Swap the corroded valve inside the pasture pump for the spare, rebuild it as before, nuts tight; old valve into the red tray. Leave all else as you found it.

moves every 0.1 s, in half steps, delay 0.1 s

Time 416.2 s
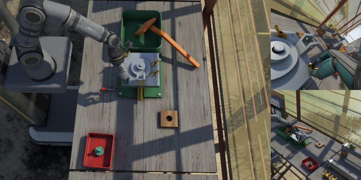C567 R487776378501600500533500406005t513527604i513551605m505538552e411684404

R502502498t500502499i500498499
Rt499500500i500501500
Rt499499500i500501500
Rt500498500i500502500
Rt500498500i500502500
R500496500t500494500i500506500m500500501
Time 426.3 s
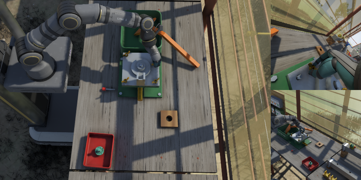C567 R522777401500600500538500408005t513527605i513553605m506536562e436705414

R500470508m500500497
R503468532t501510497m500500497
R503476555i501491497
R504490560m500500497
R503500553
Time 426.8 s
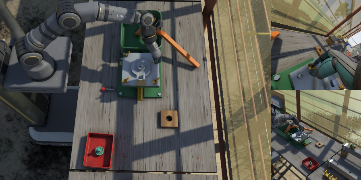C567 R523773406500600500538500408004t513528604i514552605m506536557e436706416

R503504532
R502504518m500500498
hold
hold
Rm500501498
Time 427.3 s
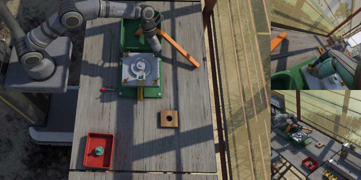C567 R523773412500600500538500408004t513528604i513552605m506537554e436707417

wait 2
R498498498
R498500500
R498504500
R498508500
R500512498
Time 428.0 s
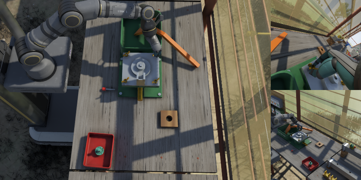C567 R523774412500600500538500408004t513528604i513552605m506538553e436707417

R500512498
R500510498
hold
hold
hold
